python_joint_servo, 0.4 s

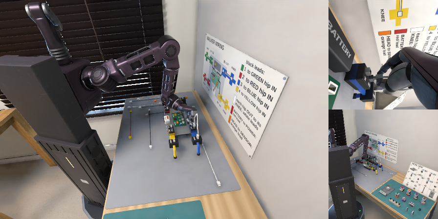R joints -50 127 -29 122 55 -79 141, 146 -556 116, -63 -38 -68, 19 -92 34, 0, tips 9 32 104, 16 47 105, 6 38 53, -8 36 47, -18 35 43. Torso joints 614. Base. Camera -435 -604 646, 76 26 -60, 27 -96 -8
arm.servo_j([-0.874, 2.211, -0.510, 2.122, 0.957, -1.379, 2.466])
arm.gripper.move(0.000)
arm.move_thumb(0.009, 0.032, 0.104)
arm.move_index(0.016, 0.047, 0.105)
arm.move_middle(0.006, 0.038, 0.053)
arm.move_ring(-0.008, 0.036, 0.047)
arm.move_little(-0.018, 0.035, 0.043)
torso.move(0.614)
base.move(0.000, 0.000, 0.000)

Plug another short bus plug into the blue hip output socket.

arm.servo_j([-0.910, 2.203, -0.485, 2.110, 0.962, -1.397, 2.500])
arm.move_thumb(0.015, 0.045, 0.099)
arm.move_index(0.016, 0.034, 0.099)
arm.move_ring(-0.009, 0.036, 0.047)
